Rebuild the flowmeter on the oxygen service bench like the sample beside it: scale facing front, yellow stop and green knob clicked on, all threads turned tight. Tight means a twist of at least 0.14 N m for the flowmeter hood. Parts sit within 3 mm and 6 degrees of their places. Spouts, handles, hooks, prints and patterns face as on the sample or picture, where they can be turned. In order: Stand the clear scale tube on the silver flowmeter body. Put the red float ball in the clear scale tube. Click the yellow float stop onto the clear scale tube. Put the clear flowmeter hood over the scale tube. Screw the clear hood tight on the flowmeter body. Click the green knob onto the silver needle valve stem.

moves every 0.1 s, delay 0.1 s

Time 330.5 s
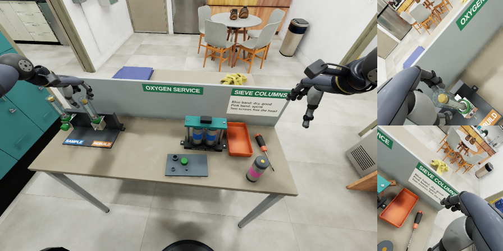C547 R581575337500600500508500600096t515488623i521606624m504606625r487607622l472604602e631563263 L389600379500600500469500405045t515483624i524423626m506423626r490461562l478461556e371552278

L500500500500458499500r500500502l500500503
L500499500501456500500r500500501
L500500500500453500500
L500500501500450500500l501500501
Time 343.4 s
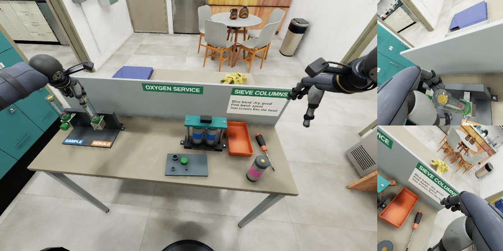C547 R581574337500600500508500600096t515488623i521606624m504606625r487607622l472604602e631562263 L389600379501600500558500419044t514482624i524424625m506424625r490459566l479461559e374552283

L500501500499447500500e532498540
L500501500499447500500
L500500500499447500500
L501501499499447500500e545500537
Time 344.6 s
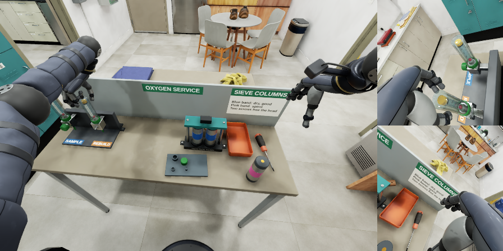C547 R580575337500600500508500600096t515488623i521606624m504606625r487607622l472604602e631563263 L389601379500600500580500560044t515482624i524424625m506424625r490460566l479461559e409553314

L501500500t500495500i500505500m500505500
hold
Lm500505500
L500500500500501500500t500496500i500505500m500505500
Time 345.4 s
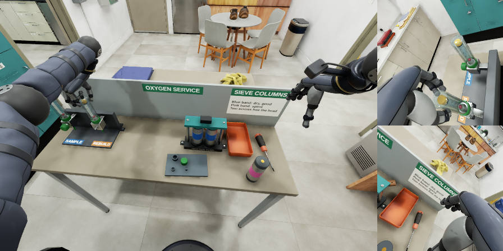C547 R580575337500600500508500600096t515488623i521606624m504606625r487607622l472604602e631563263 L389601379500600500581500559032t515478625i524431625m506431626r490460566l479461559e408553314

L500500500500508500500t502478494i499508497m499508496l501500497
L500500500500519500500t502479494i499509497m499509496r500500497
L500500500500531500500t502478494i499511497m500511496r500500497l501499497
L499500500501541499500t501480495r500500497e459497473
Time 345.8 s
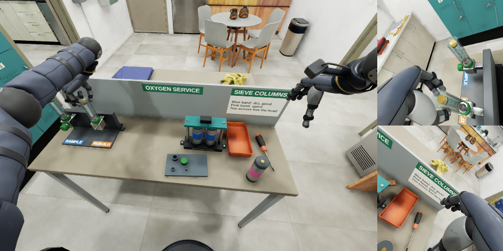C547 R580575337500600500508500600096t515488623i521606624m504606625r487607622l472604602e631563263 L389601379500600500589501546029t515475624i524431625m506432625r490460564l479461557e403553311

L499500500500547499500l500500498
L500500500500549500500r500500497l500500498
L500500500500549500500
L500500500500549499500e468498464
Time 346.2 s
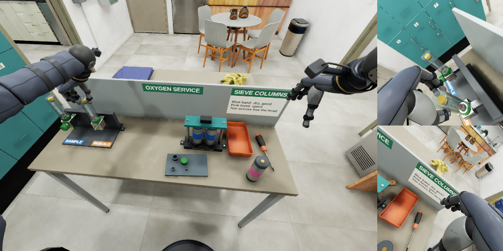C547 R580575337500600500508500600096t515488623i521606624m504606625r487607622l472604602e631563263 L389601379500600500598500481029t515476624i524432625m507432625r490460561l479460554e386553298

L500500500500549499500t502478494r500499498l500499498
L501500500500549500500
L501500500500548500500
L501501500500546499500t502479494r500499499l500499499e486496477
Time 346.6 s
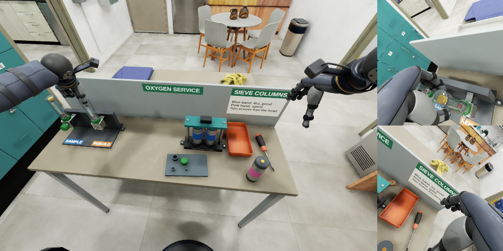C547 R580575337500600500508500600096t515488623i521606624m504606625r487607622l472604602e631563263 L389601379500600499560500420029t515476624i524432625m507432625r490460558l478459552e374552284

L501501500500545499500
L501500500500543499500
L500501500500542499500r500499499
L500500500500539499500
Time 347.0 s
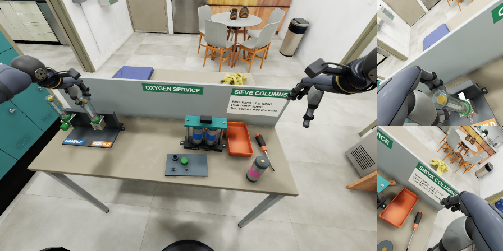C547 R581574337500600500508500600096t515488623i521606624m504606625r487607622l472604602e631562263 L389601379500600500497500400029t515475624i524432625m507432625r490459557l478458551e370551277

L501500499500537500500
L502500499501532500500t500479494r499499499
L502500499500525500500
L502500499500518500500
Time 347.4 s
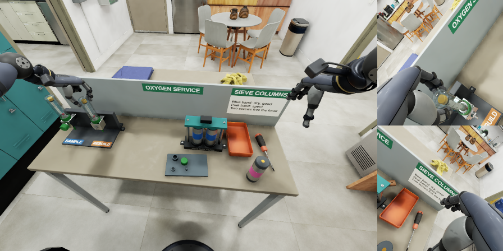C547 R581574337500600500508500600096t515488623i521606624m504606625r487607622l472604602e631562263 L389601379500600500447500415028t518475624i524431625m506433625r490458556l478458551e373554281

L502500498500513500500t495479494m500509497
L502500498500509500500
hold
hold
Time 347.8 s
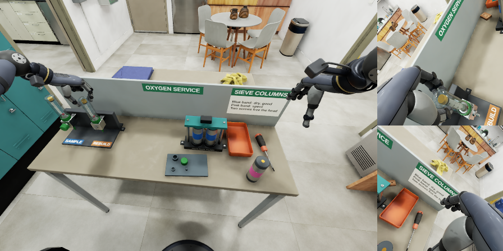C547 R581574337500600500508500600096t515488623i521606624m504606625r487607622l472604602e631562263 L389601379501600501431501427028t519475624i524431625m506433625r490457556l478458551e375555285

Lt493479494m500508497
L502500498499504500500
L502500498499508500500
L502500499499509501500
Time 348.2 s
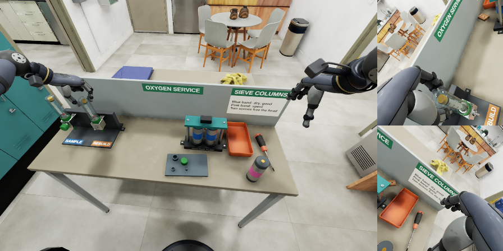C547 R581574337500600500508500600096t515488623i521606624m504606625r487607622l472604602e631562263 L389601379501600501429501429028t518475624i524431625m506433625r490457556l478458551e376555285

L502500499500508501500t493480494
L502500499500506500500
Lt491480493
hold
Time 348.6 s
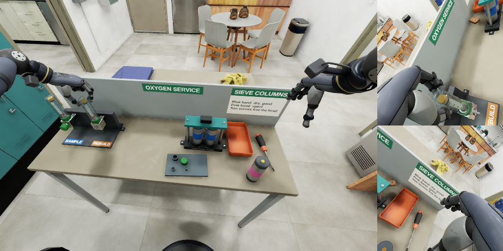C547 R580574337500600500508500600096t515488623i521606624m504606625r487607622l472604602e631562263 L389601379501600501423501436028t519475624i524431625m505433625r490457556l478458551e378555288

Lt490480493
Lt494485496i499508498m501506498
L502500499499501501500t497495499i500503499m500502499
Lt500501500i500499500m500499500
Lt500502500i500498500m500498500
Lt499503500i500496500m500496500
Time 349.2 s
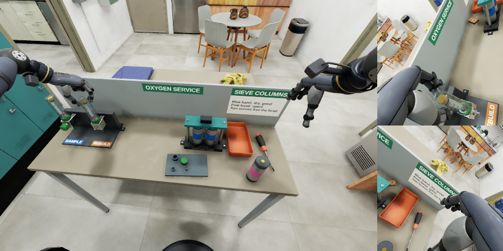C547 R581574337500600500508500600096t515488623i521606624m504606625r487607622l472604602e631562263 L389601379500600500423500437029t520476624i524431625m505433625r490457556l478458551e378555288

L500500499t499503500i500495500m500496500
Lt497507500i500494500m501490500r500500503l501502503
Lt497506500i500495500m501493500r500501504l500501503
Lt497504500r500502507l501502505
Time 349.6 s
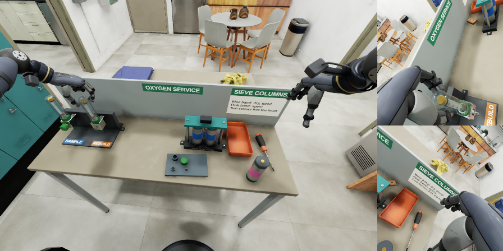C547 R580574337500600500508500600096t515488623i521606624m504606625r487607622l472604602e631562263 L389601379500600500422500437039t518480624i524426625m505427625r490457556l478458552e378555289

Lr500501504l500501503
Lr500499504l500500502
L500499500r500500502l500500502
Lr500500502
hold
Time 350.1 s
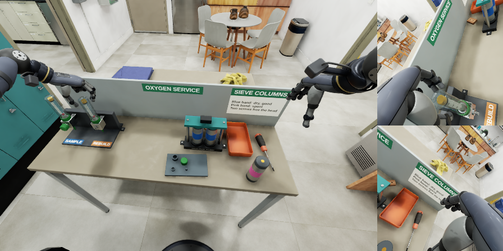C547 R580574337500600500508500600096t515488623i521606624m504606625r487607622l472604602e631562263 L389601379500600500422500437047t516485624i524422625m506423625r490458563l478460557e378555289

L500498500r500500502l501500501
L500491500l501500501
L501483499500499500500r500501501
L508478497500498500500r500501501l500501501
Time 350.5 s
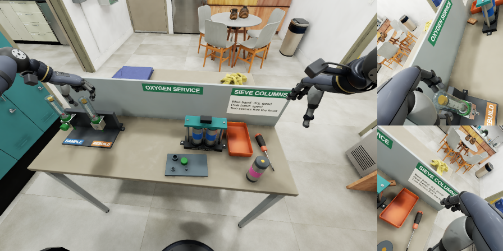C547 R580574337500600500508500600096t515488623i521606624m504606625r487607622l472604602e631562263 L389599379500600500422500437047t516485624i524422625m506423625r490459565l479460558e378555289

L516479494500498500500e493489491
L528491489500496500500
L537507485500493500500
L543518483500493500500
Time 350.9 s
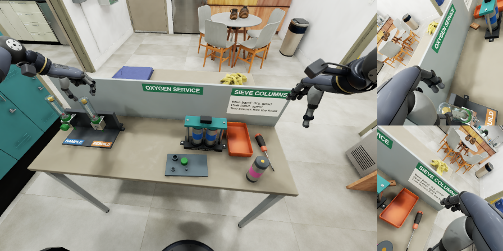C547 R580575337500600500508500600096t515488623i521606624m504606625r487607622l472604602e631563263 L396592376500600500425500434047t516485624i524422625m506423625r490460566l478461559e375552285

L545520483500493499500
L546521483500494499500
L546521483500494500500
L546521482500494500500
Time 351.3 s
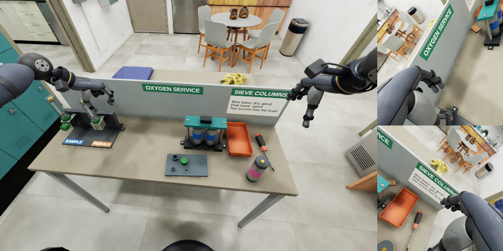C547 R580575337500600500508500600096t515488623i521606624m504606625r487607622l472604602e631563263 L415600369500600500432500427047t516485624i524422625m506423625r490460566l478461559e371554279

L546521483500494499500
L545521483500494499500e504502507
L545521483500493500500
L546520483500493500500
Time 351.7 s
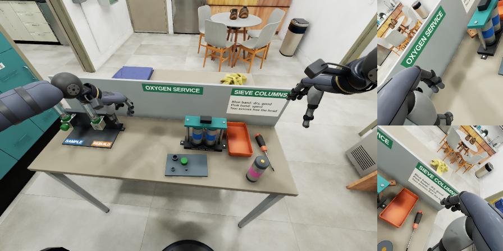C547 R580575337500600500508500600096t515488623i521606624m504606625r487607622l472604602e631562263 L435610362500600500439500421047t516485624i524422625m506423625r490460566l478461559e372555280

L546521483500494500500
L545521483500494500500
L545521483500493499500
L545521483500493499500
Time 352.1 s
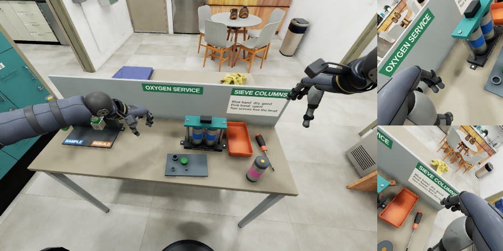C547 R580574337500600500508500600096t515488623i521606624m504606625r487607622l472604602e631562263 L455619354500600500446500416047t516485624i524422625m506423625r490460566l478461559e377560287

L545520483500493500500
L545520483500494500500e529519524
L544519484500494500500
L540519485500494500500
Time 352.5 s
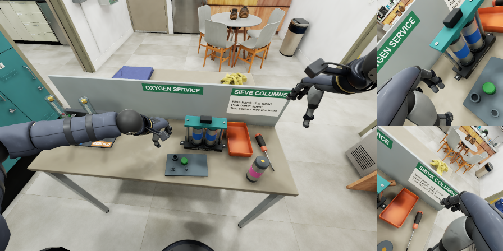C547 R580575337500600500508500600096t515488623i521606624m504606625r487607622l472604602e631562263 L475628347500600500455500411047t516485624i524422625m506423625r490460566l478461559e388569297

L535519487500494500500
L527520489500495500500
L521522492500496500500
L513522495e515513503
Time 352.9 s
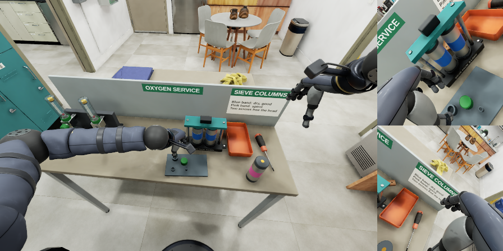C547 R580575337500600500508500600096t515488623i521606624m504606625r487607622l472604602e631563263 L490636341500600500463500407047t516485624i524422625m506423625r490460566l478461559e401578304

L506520497e509509501
L502516499
L501513499500499500500
L500507499
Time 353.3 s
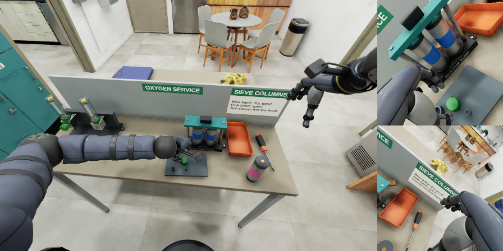C547 R580575337500600500508500600096t515488623i521606624m504606625r487607622l472604602e631562263 L494645340500600500465500406047t516485624i524422625m506423625r490460566l478461559e406583304

hold
hold
hold
L500506501
L500512502
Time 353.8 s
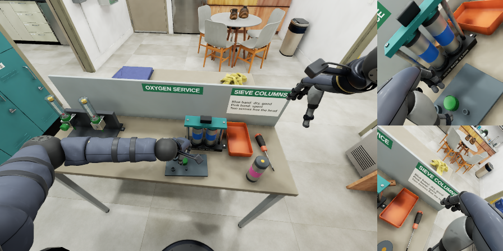C547 R580574337500600500508500600096t515488623i521606624m504606625r487607622l472604602e631562263 L494647340500600500465500406047t516485624i524422625m506423625r490460566l478461559e406584304

L500515501
L500515500
L499512500
L499509500
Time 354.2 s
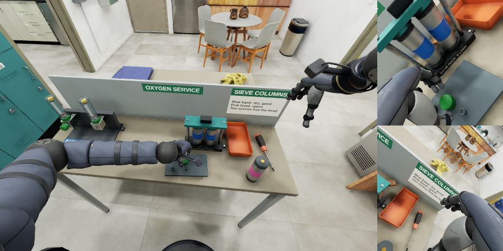C547 R580575337500600500508500600096t515488623i521606624m504606625r487607622l472604602e631562263 L494652340500600500465500406047t516485624i524422625m506423625r490460566l478461559e407587303

L500505500
hold
hold
hold
Lt499495500i500504500m500504500
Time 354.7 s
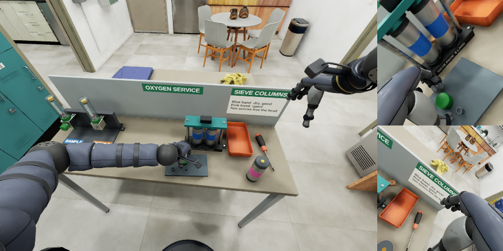C547 R580575337500600500508500600096t515488623i521606624m504606625r487607622l472604602e631562263 L494655340500600500465500406047t516485624i524422625m506423625r490460566l478461559e407588302

hold
Li500504500m500504500
Lt500496500i500504500m500504500
Lt500496500i500504500m500504500
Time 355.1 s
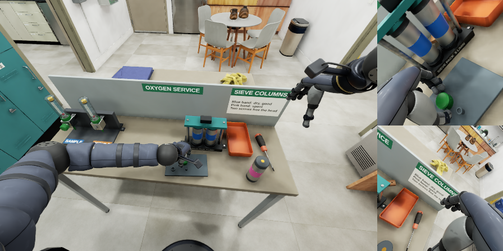C547 R580574337500600500508500600096t515488623i521606624m504606625r487607622l472604602e631562263 L494655340500600500465500406038t515480624i524427625m506427625r490460566l478461559e407588302

Li500504500m500504500
Lt500496500i500504500m500504500
Lt500496500i500504500m500504500
Lt500496500i500504500m501504500
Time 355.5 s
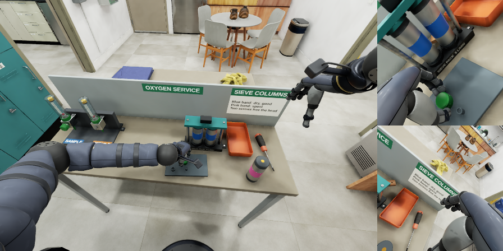C547 R580574337500600500508500600096t515488623i521606624m504606625r487607622l472604602e631562263 L494655340500600500465500406029t515476624i524431625m506432625r490460566l478461559e407588302

Lt500501500i500504500m501504500
Lt500496499i500501500m500501500r500500499
Lt501487497i499504499m499504498r500500497l501499498
Lt502478494i499506498m499506497
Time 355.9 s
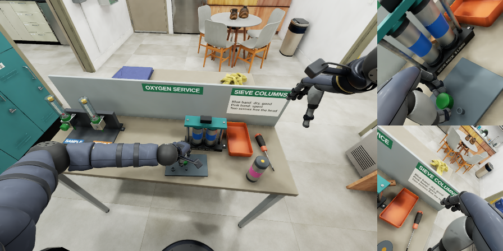C547 R580574337500600500508500600096t515488623i521606624m504606625r487607622l472604602e631562263 L494655340500600500465500406027t515476624i524434625m506434625r490460566l478461559e407588302

Li499508497m500508496r500500497l501499497
Li499510497m500510496r500500497
Ll501500498
Lm500510497r500500497l500500498
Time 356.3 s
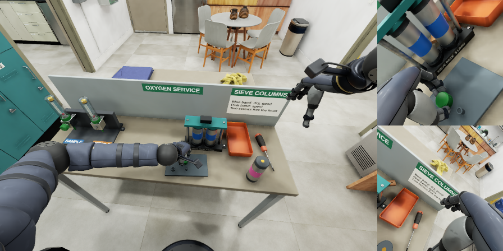C547 R580574337500600500508500600096t515488623i521606624m504606625r487607622l472604602e631562263 L494655340500600500465500406024t515473624i524433625m506433625r490460562l479460556e407588302

Ll500500498
hold
L500495499501501501500r500499497l500499498
L500486499501503503500e500489506
L498478500500505505500
